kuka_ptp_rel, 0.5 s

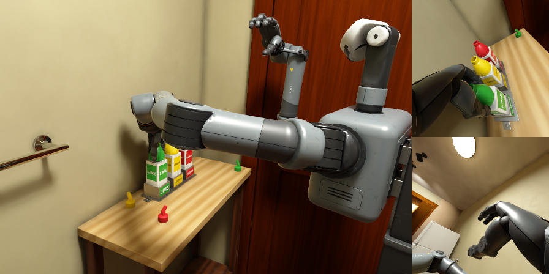R joints 57 8 11 127 93 -68 11, 369 18 572, -18 93 -32, 6 33 94, 68, tips 17 4 124, 27 89 125, 6 89 125, -16 89 121. L joints 83 72 -77 92 112 -52 -21, 654 206 163, 0 1 -100, -60 80 0, 49, tips 16 -13 124, 26 -79 125, 6 -79 125, -15 -72 121. Torso joints 613. Base. Camera -114 829 521, 63 -73 -28, -75 -66 4

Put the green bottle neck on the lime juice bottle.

R: GRIP(68.9)
L: PTP_REL {A1 -0.69, A2 -1.07, A3 1.52, A4 -2.44, A5 3.02, A6 -2.54, A7 -6.25}
L: GRIP(34.8)
L: SET_thumb({thumb_x -0.5, thumb_y 9.2, thumb_z 1.4})
L: SET_index({index_x 0.0, index_y -5.5, index_z 0.5})
L: SET_middle({middle_x 0.0, middle_y -4.4, middle_z 0.5})
